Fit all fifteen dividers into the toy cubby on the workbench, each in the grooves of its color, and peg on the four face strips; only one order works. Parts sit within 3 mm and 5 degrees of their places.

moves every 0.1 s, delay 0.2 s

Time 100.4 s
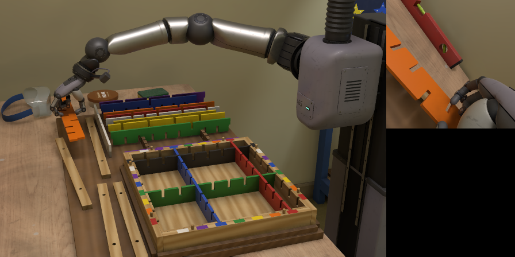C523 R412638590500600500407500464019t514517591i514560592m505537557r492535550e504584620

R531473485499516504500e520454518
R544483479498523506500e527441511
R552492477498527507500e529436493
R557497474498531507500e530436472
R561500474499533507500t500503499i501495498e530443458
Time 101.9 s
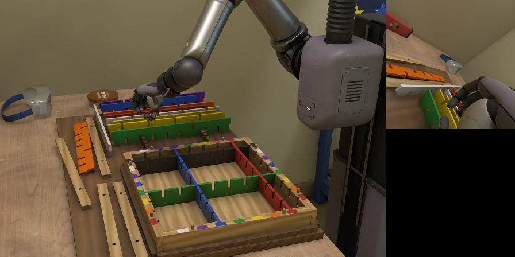C523 R465628563478596516427473563006t514525591i515550592m505536562r492533555e530543585

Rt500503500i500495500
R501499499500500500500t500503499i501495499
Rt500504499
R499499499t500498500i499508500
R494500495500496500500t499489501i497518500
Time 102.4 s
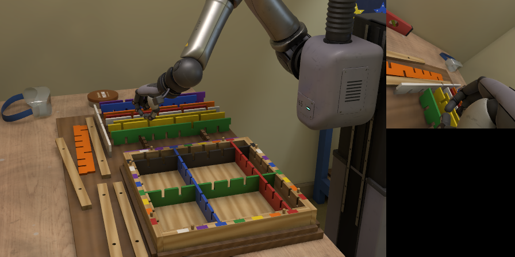C523 R466628563479596516427473563000t515529590i516543592m505536563r492534555e529543585

R487501489499490499500t498482502i496524500
R476502481498483497500t498480506i497526508
R466502474498476495500t499481511i498524513
R457503467498470494500t499478511i500519510e476517511
R451504463498467494500t501482506e472523513
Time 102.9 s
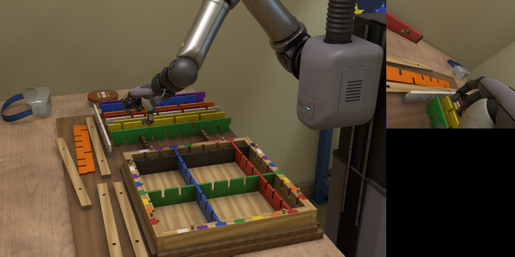C523 R458629558479597511417476551036t513508597i512577601m505536563r492534555e526546586

R449504460498465493500t500490501i501505500e468530512
R448504459498464493500t500495499e467538510
R448503459499464493500e466546507
R449505461500465494500e466556502
R456511467500470496500
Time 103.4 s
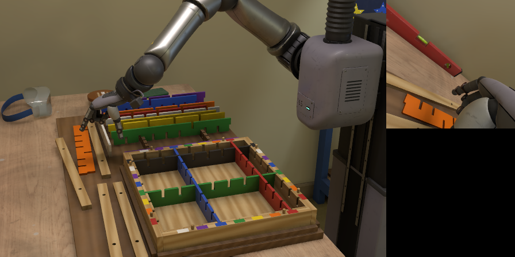C523 R437631541488599501401488505060t513490603i513589604m505536563r492534555e513559590

R466520475500476497500
R479525485500485498500
R490527491500492499500
R497524496
R500520498
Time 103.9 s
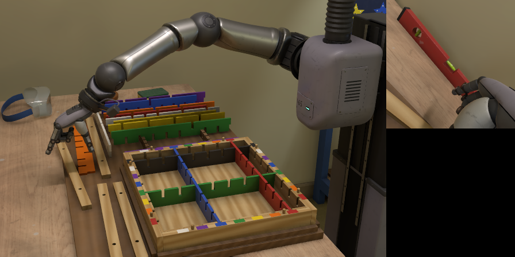C523 R423639531493600498404493473061t513489603i513589604m505536563r492534555e505580587

hold
R501505500
hold
hold
hold
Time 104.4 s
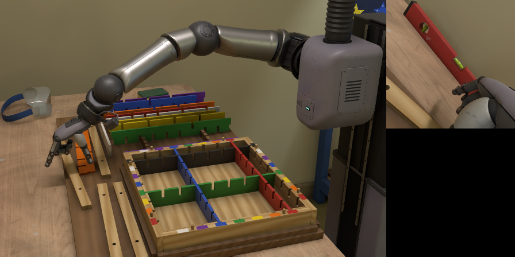C523 R423645531493600498404493472061t513489603i513589604m505536563r492534555e504583586

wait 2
R501504499
R501510499
R501514499
R501514500
R500513501
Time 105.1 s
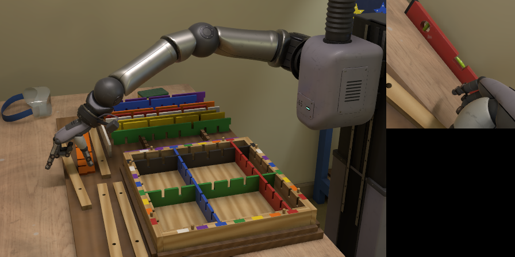C523 R423647531493600498404493472061t513489603i513589604m505536563r492534555e504585585

R500511503
R498507506
R496502510
R494500515
R493499517
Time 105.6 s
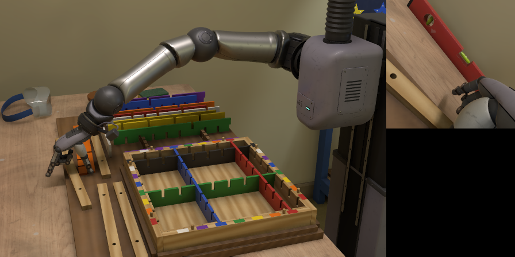C523 R422652533493600498404493472061t513489603i513589604m505536563r492534555e503587586

R493499518
R493499518t500501500
R493499518
R493499518t499501500
R493499518t499500500
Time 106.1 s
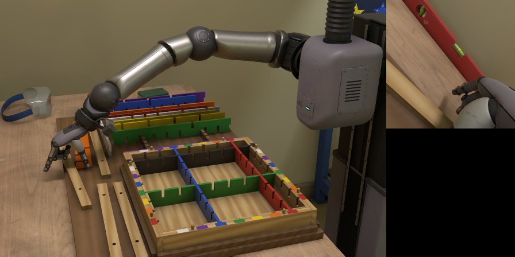C523 R419652540493600498404493472060t514490603i513589604m505536563r492534555e502587590

R493499519
R493499518t499500500
R493499517
R496499511
hold
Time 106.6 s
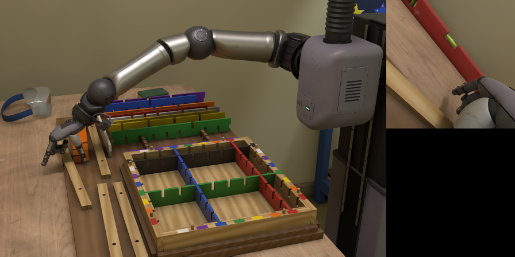C523 R415652548493600498404493472060t513490603i513589604m505536563r492534555e502588594

hold
hold
R506498498e500497506
R511498498500499500500e500491508
R516498500e501485512
R517498504
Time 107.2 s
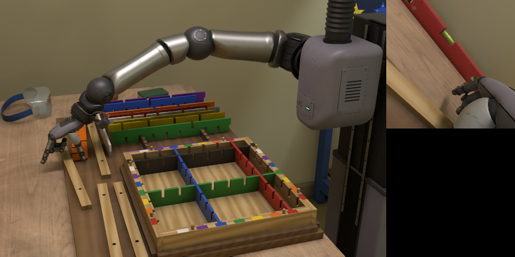C523 R415652549493600498404493472060t512490603i513589604m505536563r492534555e501588596

R512499511
R505499518
R499500523
R496499525
R495499525
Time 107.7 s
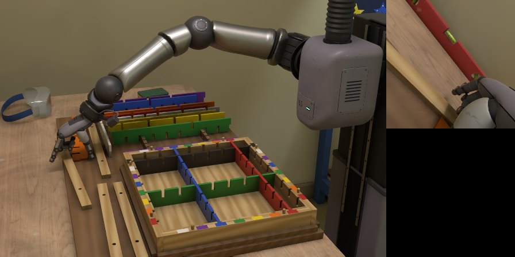C523 R420652553493600498404493472060t512490603i513589604m505536563r492534555e502582602

R495499525
R495499524
R495499524
R494499523
R495499522
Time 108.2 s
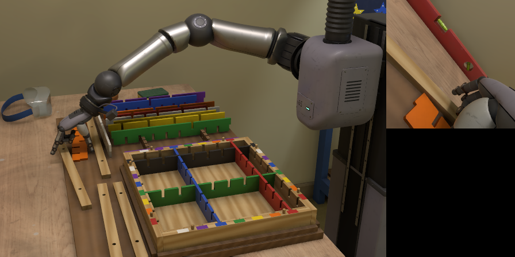C523 R417652564493600498404493472060t512490603i513589604m505536563r492534555e502583609

R495499520
R496498516
R495498510
R494499505
R493499501
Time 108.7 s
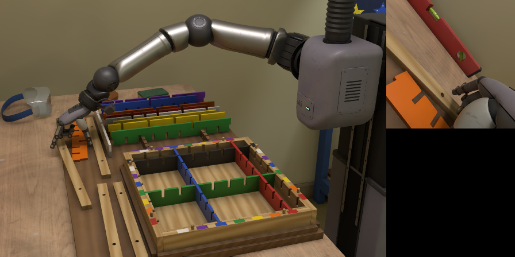C523 R415652573493600498404493472060t512490603i513589604m505536563r492534555e503585614

R493499499
R495499498
hold
Rt501500500
hold
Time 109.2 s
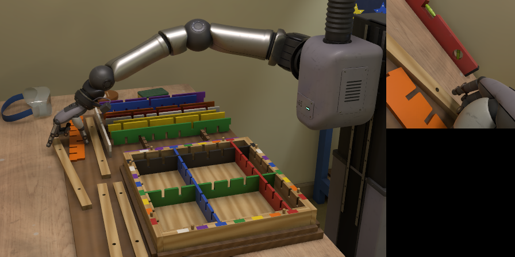C523 R412652574494600498404493472061t512489603i513589604m505536563r492534555e502588612

hold
R501493500t500509500i500493501
R501487500t500514496i500488496
R502482501t500517489i500488493
R502482503t500513488i500488487
R502487507t500505498i500498499m500500499
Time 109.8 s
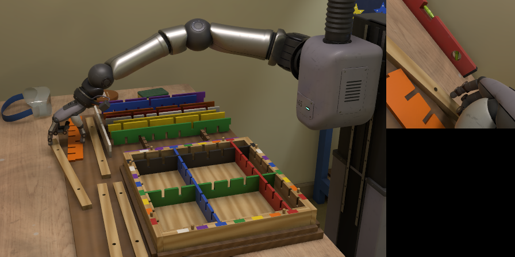C523 R412649574493600498404493472040t513503600i513576601m505536563r492534555e502586612

R501493511500499499500t500499499i500500497
R501499513500498498500t500500499i500500499
R500501515501498498500t500503498i501495497m500500499r500500499
R501502515t500502497i500497496m500500501r500500501
R501502514501499498500t500501500i500498499m500501500r500501500
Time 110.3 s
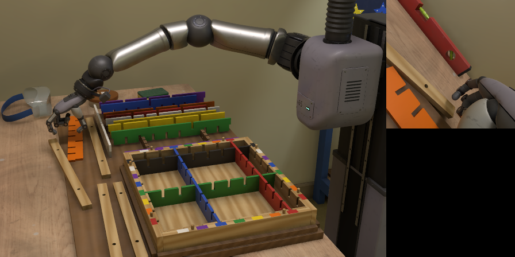C523 R412646578495600498405495470032t513509593i513571595m505536562r492534555e503585616

R501503515501499498500t500499499i500500498m500500501r500500501
R500503515501499498500t499500500i500501500
R500503515501498498500t500503499i500498499m500500498r500500498
R500502515t500500499i499500500m500501500r500500499
R501502514t500502499i500497499m500500499r500500498
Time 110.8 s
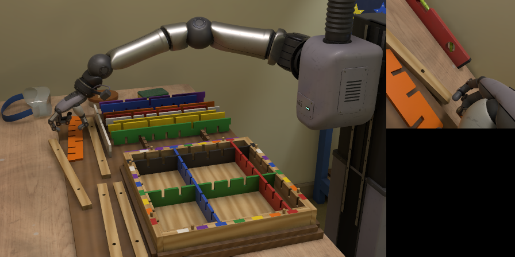C523 R412648585498600499405498468030t513510592i513569592m505536562r492534555e503587618

R501502513500499499500t500502499m500500497r500500498
R501501509500499499500t500503499i501496498m500500497
Rt500498500i500502500m500500502r500500502
hold
hold
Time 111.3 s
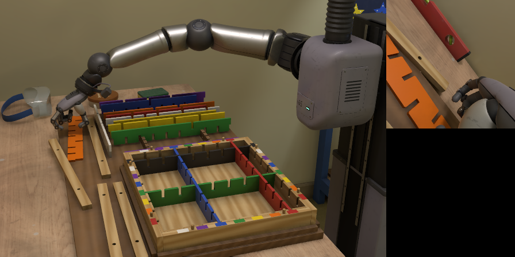C523 R412649590500600499406499467026t513512591i513565591m505537560r492534553e503589620

R501499499
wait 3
R501495498t500495506i500509509
R502492496t500490511i500515513
R502492492t500483511i500516510
R502494489t500485506e499500497
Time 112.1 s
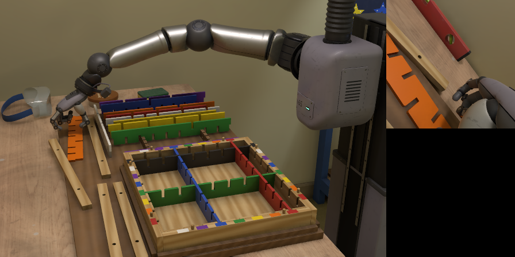C523 R412649590500600499406500467036t513507595i513574598m505537563r492534556e503589620

R502497486501500499500i500505500
R502498485t500496500
R503499484
R503499485500501500500
R503499485
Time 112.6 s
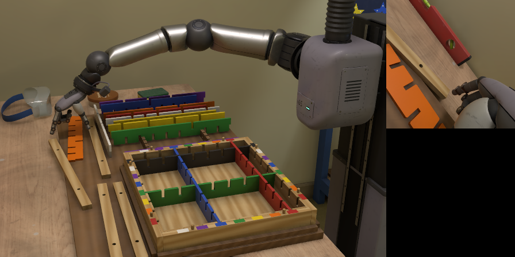C523 R412647585501600500406501467060t513490603i513589604m505537563r492534556e502589617

R502499485
R502499484
R502499484500500499500
R503499484
R503498485501501499500
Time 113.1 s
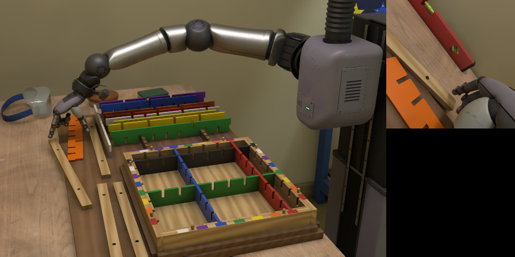C523 R412647579501600500405501468061t513490603i513589604m505537563r492534556e502588613

R503498485
R502498485
R502499485
R502500485
R502503490
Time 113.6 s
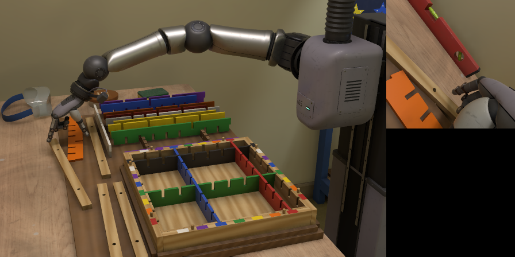C523 R413647573502600501405502468061t513490603i513589604m505537563r492534556e501588609

R502507494
R501509498500500500500
R501510499
R501510499
R502510499
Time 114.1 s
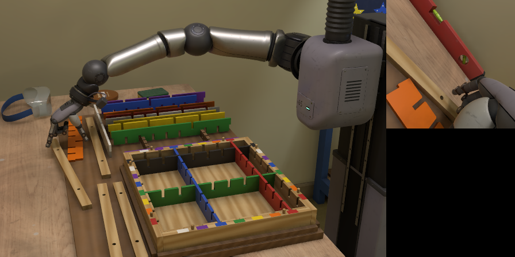C523 R413650569502600501405502468061t513490603i513589604m505537563r492534556e501590606

hold
hold
R501500500
hold
hold
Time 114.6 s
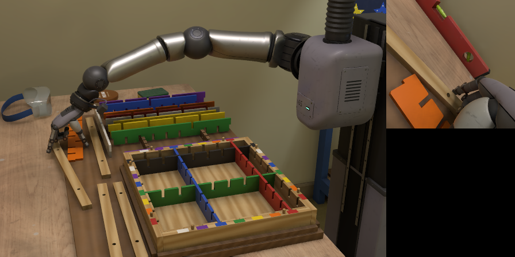C523 R413653569502600501405502468061t513490603i513589604m505537563r492534556e501591606

hold
R503499499t500507501i500492501
R504500500t500511498i500489497
R505500500t500509500i500493501
R505500501t500508502i500494502m500500497r500500498
Rt500508501i500493501
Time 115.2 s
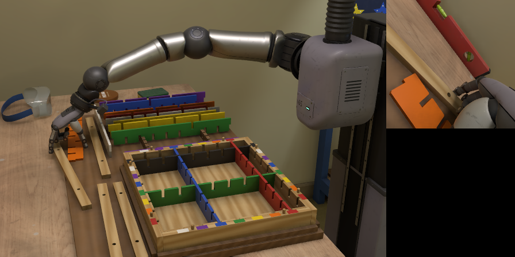C523 R414653570502600501405502468048t513497603i513579604m505537563r492534556e501590607

R504501501r500500497
R504502500m500500497
R504502500r500500498
Rm500500497r500500498
Rm500500497r500500498
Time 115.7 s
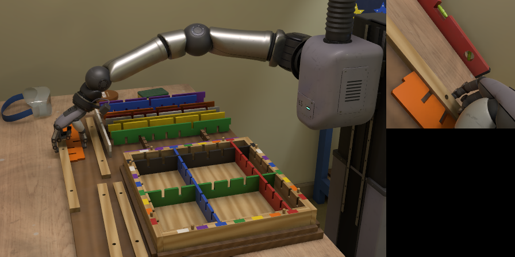C523 R415653570502600501405502469040t513503604i513575604m505537559r492534552e501589608

Rt500502500i500496500r500500498
Rt500501500m500500498r500501498
Rm500501499
Rr500501499
Rr500501499
Rt501502500
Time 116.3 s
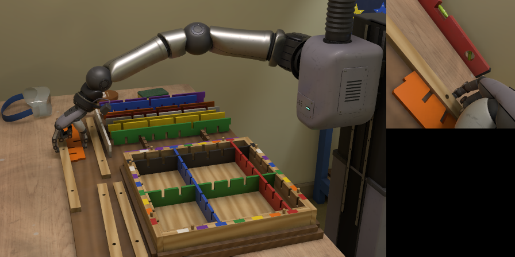C523 R415653570503600501405503469040t513504604i512575604m505538554r492536548e501589609

Rt500501500i500498500
R501501500t499500500i500501500r500499501
R500498503t501498501i500501502
R498495510t500497501i500503502
R496494518500501501500t500496502i500502502
R493494525t499497501i500502501m500500501
R492496529499501502500t499496500i500503500m500499504r500500503
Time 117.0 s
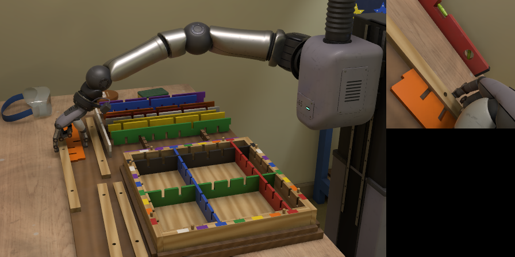C523 R415653573502600501405503469045t513500605i512579606m505538554r492535549e501589610

R492497531t500496499i500504499m500500505r500499504
R492498530m500500505r500499505
R493498528500501501500m500500504
R495499521t500498500m500499503r500500502
R497499513
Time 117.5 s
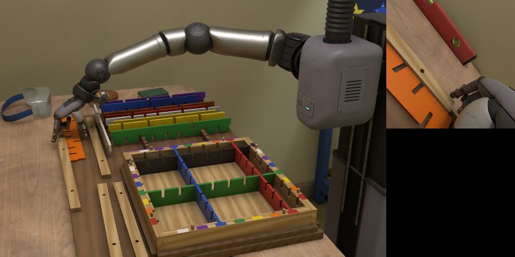C523 R411652586501600500405501470052t512495604i512582606m505537561r492534554e502591615

Ri500503499
hold
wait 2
R503499499t500505499i500497497e501501504
R504499500t501509495i501491490e501500506
R505499501t500511489i500491489e502499508
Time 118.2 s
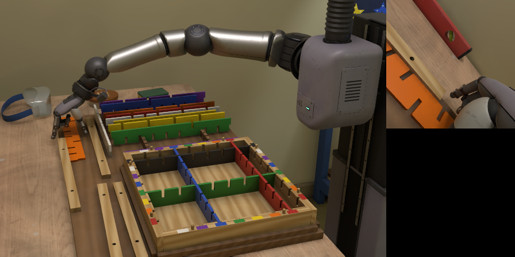C523 R410652589500600500405500470053t512494605i512582606m505536562r492534555e502592616

R505499501t500511487i500492488
R505499501t500505497i500499500
R505498501t500499498i500499497
Rt500500498i500501499
Rt500502499i501497498m500500499r500500499
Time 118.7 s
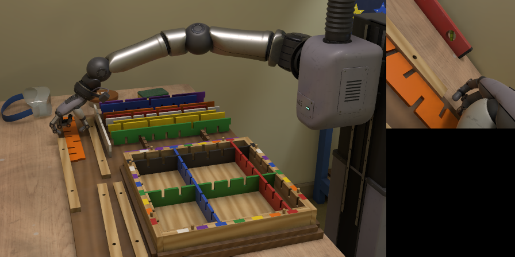C523 R411652590500600500404500470032t513509595i512571596m505536562r492534555e503591619

Rt499500498i500499498m500500501r500500501
Rt500501499i500500499m500500501
Rt500503499i500498500m500500499r500500499
Rt500500499i500500499m500500499r500501500
Rt500503499i500497499m500500498r500500499
Ri500497499m500500497r500500497
Rt500500499i500501500m500500501r500500501
hold
Rr500500502
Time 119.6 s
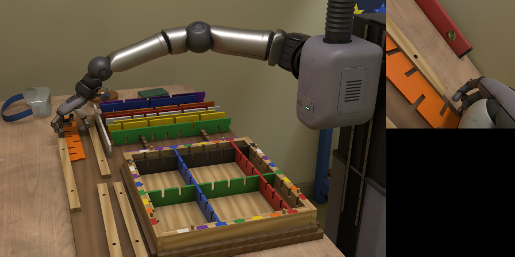C523 R412652590500600500405500470027t513512591i513566591m505536560r492534553e503590620

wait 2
R501502499
R501504499
R501507499
R501506499
R501507499
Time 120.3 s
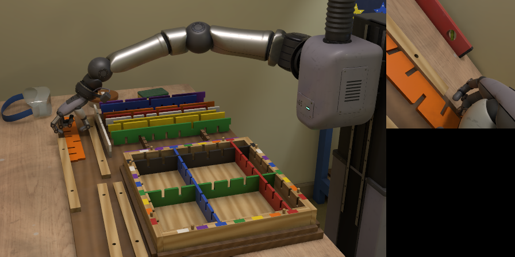C523 R412653590500600500405500470030t513510591i513569592m505536562r492534555e503591619

R500506499501500499500
hold
hold
hold
R502500500t500499500
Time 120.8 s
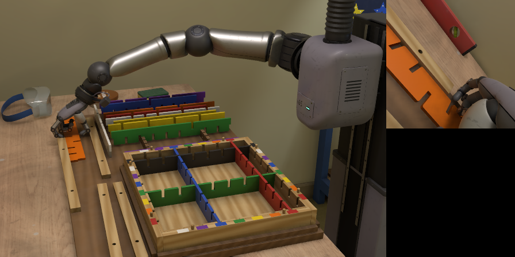C523 R412656590501600501405502470030t513510591i513569592m505536562r492534555e502593618

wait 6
R501500500
hold
hold
R501501499
hold
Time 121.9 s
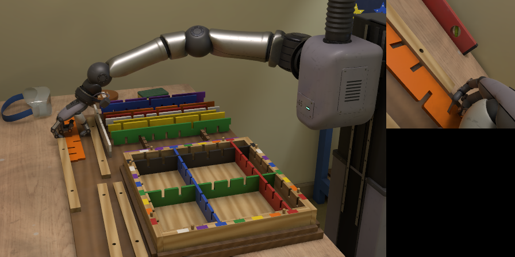C523 R412656590501600501405501470030t513509591i513569591m505536562r492534555e502593618

hold
R501500499500500500500t500503499i500496500
Rt500504499i500495500
Rt501505499
Rt501504500i501495500
Rt501504500i501495500
hold
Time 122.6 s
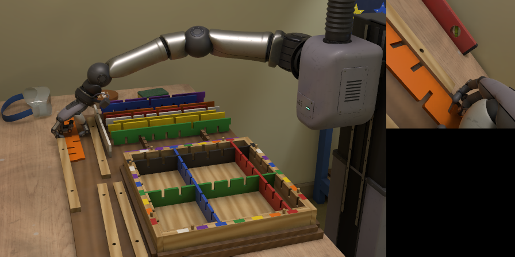C523 R412656590501600500405501470023t513514590i513564591m505536562r492534555e502593618

Rt500499500i500499500
Rt499501500i500497500m500500498r500500498
Rt499502500m500500497
R502500500t500504499i500496499r500500497
Ri501496499m500500497
R501500500t501504499i501495499m500500497r500500498
Rr500500498
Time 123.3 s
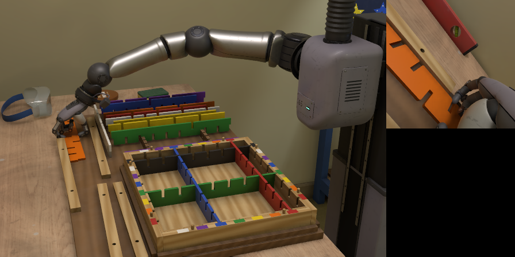C523 R412656590501600500405501470021t513516590i514562591m505536559r492534552e502593618

Rm500500497r500500498
hold
Rr500501498
Rm500501499
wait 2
R501496499
R501493500
R501489500t499502499i500496499r500501499
